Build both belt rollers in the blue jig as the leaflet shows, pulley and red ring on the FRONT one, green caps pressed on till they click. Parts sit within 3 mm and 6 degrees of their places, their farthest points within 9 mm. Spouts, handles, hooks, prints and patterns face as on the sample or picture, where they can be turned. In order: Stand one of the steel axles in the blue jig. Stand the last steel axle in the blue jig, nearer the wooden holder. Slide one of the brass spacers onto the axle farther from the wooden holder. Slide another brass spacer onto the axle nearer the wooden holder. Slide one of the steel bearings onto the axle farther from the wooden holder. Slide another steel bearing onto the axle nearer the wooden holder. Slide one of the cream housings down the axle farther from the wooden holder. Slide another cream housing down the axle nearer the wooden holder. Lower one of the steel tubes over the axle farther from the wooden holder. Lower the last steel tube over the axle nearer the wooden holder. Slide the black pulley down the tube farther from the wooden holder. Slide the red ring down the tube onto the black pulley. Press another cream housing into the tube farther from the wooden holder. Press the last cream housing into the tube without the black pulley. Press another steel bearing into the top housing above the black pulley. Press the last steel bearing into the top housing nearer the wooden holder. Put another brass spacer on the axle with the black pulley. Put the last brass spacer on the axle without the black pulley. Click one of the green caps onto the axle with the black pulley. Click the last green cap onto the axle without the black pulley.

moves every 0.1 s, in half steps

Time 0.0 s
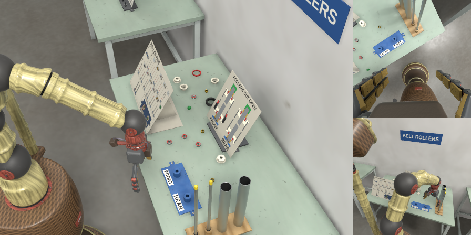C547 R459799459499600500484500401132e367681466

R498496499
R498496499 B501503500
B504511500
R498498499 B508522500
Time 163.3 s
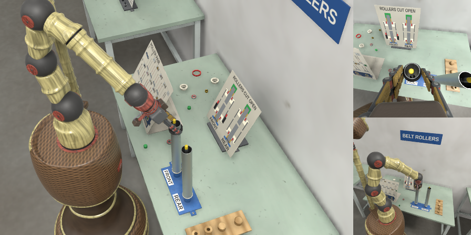C547 R488802517544587524549500413054e383679536

R494622500e581520462
R494624500e588526460
R493626502
R493626502
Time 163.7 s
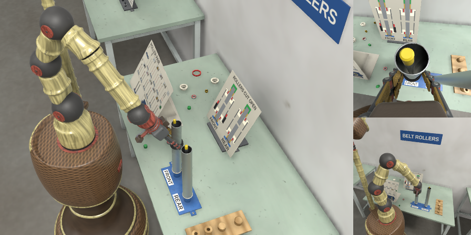C547 R488826517544587524549500413054e400685528

R491624501
R492624500
R494622500
R494610500
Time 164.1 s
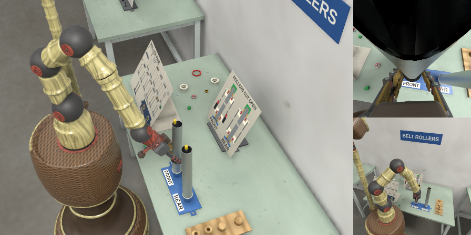C547 R488851517544587525549500413054e413699522

R494594500
R494570500
R496548501e528534492
R496536501
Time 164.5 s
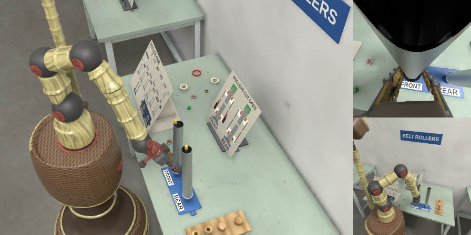C547 R487865517544587524549500413054e419710519

R496532501
R498524499497500501500
hold
R498516499
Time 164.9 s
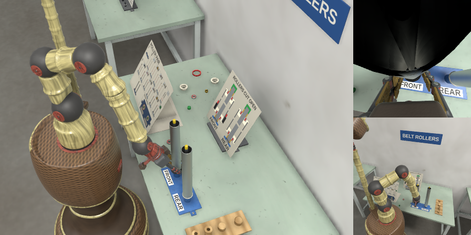C547 R487868517544587524549500413054e420712518

hold
hold
R498512499
R498508499
R498504499
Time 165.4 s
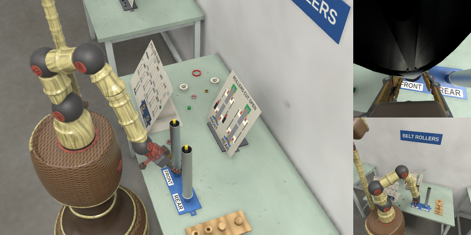C547 R487868517544587524549500413054e420712518

R498500499498500501512
hold
hold
R498498499
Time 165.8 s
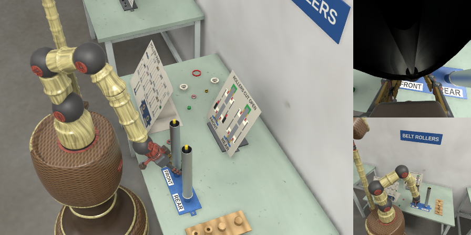C547 R487868517543587524549500413063e420712519

hold
hold
hold
R498498499
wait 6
R498498501
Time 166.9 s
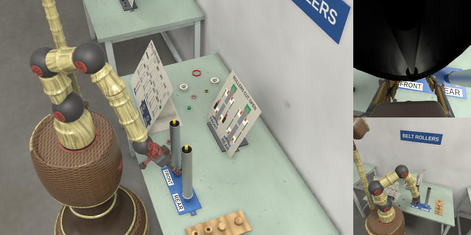C547 R487868517543587523549499413066e420712519

hold
hold
hold
R491488495
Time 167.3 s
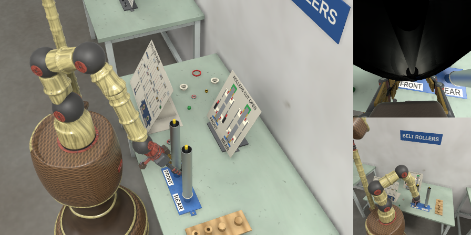C547 R487868518543587523549499413066e419712519

R479476487
R463456478
R450436472499500502506
R452414473
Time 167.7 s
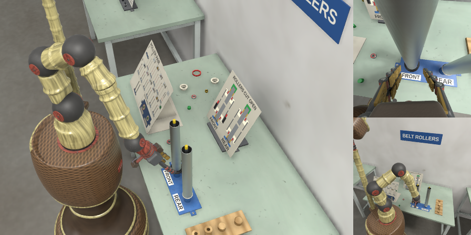C547 R479857513543587523548499413066e412704519

R461398476499500504500
R470392482498500506500
R477390487498500508500
R483386493498500508500
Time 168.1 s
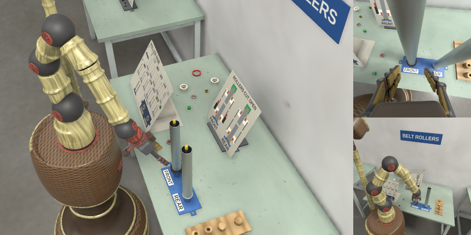C547 R473834509540589521548499412072e398688526

R486384498497498510500
R487384502495498511500
R489386507494500513500
R493386515494500513500
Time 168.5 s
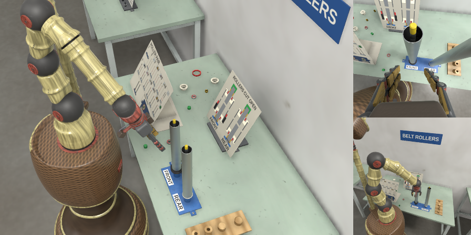C547 R470810510533593517548499412072e381679537

R497386522494500513500
R502388534495500511500
R506396548495498511500
R515412567496498511500
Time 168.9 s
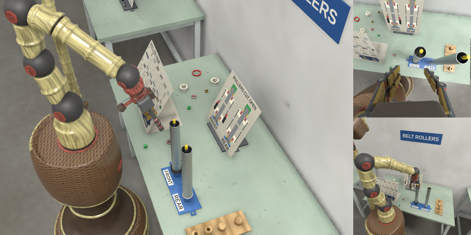C547 R471788518525596513548499413072e366678543

R522432584496500511500
R528460599497500510500
R532484608498498508500
R531504610498498508500
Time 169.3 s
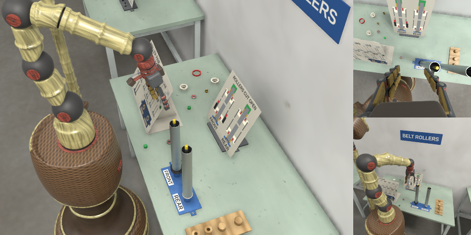C547 R477782539518598508548498413072e366678539

R531518610500500506500
R530528607501500504500
R528532605501498504500
R526536604501498504500
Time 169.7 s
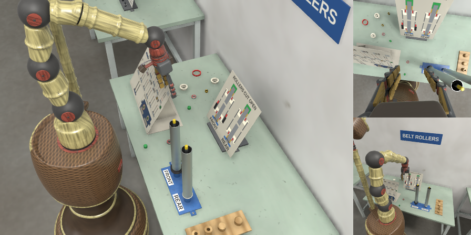C547 R483787559514599506548499412072e379677537

R529540603501500502500
R529544603501500502500
R525546602
R525548602
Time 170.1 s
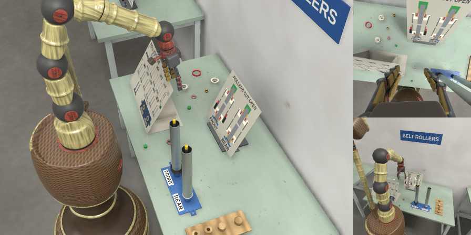C547 R491798583512599505548499412072e396678543

R524548599
R524548599
R523548601
R523550601
